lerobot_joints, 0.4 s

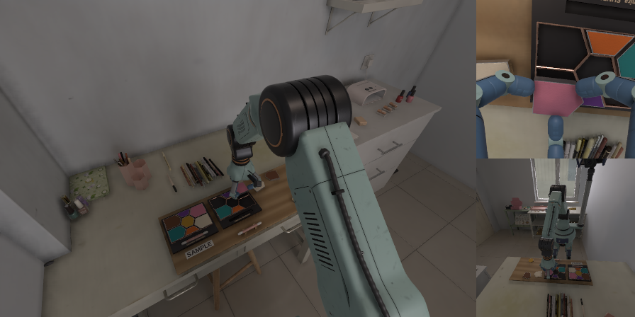R joints 8 36 91 2 43 -78, 519 -80 792, 1 0 -100, 36 93 0, 46, tips 0 -32 134, 27 15 133, -26 15 132. Torso joints 193. Base. Camera 51 172 1447, 65 -33 -68, -46 -89 0
{"j1.pos": 8.3, "j2.pos": 35.7, "j3.pos": 90.6, "j4.pos": 2.2, "j5.pos": 42.8, "j6.pos": -78.3, "grip.pos": 32, "thumb_x.pos": 0.0, "thumb_y.pos": -32.3, "thumb_z.pos": 134.1, "index_x.pos": 27.2, "index_y.pos": 15.2, "index_z.pos": 132.7, "middle_x.pos": -25.5, "middle_y.pos": 14.8, "middle_z.pos": 132.1, "t1.pos": 192.7, "forward.pos": 0.0, "left.pos": 0.0, "turn_left.pos": 0.0}

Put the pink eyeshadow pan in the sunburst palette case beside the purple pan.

{"j1.pos": 8.5, "j2.pos": 37.0, "j3.pos": 90.4, "j4.pos": 2.5, "j5.pos": 42.2, "j6.pos": -79.3, "grip.pos": 22, "thumb_x.pos": 0.0, "thumb_y.pos": -29.2, "thumb_z.pos": 133.1, "index_x.pos": 21.8, "index_y.pos": 11.4, "index_z.pos": 130.4, "middle_x.pos": -21.9, "middle_y.pos": 13.4, "middle_z.pos": 130.3, "t1.pos": 192.7, "forward.pos": 0.1, "left.pos": 0.0, "turn_left.pos": 0.0}
